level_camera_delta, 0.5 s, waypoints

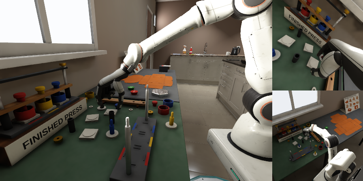R -131 292 614, -2 100 -3, -99 -1 10, 41, tips 22 23 176, 22 110 178, 9 62 106, -14 57 94, -31 56 84. Base. Camera 337, 0 33 95, 100 0 0

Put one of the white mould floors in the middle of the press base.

R501523499500499501499t500500500m500500500r501500500l500500500
